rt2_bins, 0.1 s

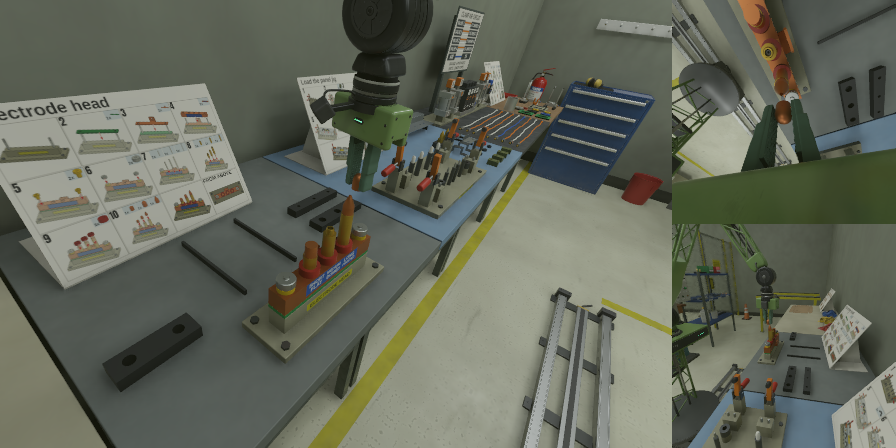R 716 64 208, 0 0 -100, 99 -12 0, 19. Base. Camera 460 468 446, 49 -68 -55, -76 -64 12

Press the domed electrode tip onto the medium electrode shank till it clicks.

0 128 140 124 128 128 136 255 128 128 128
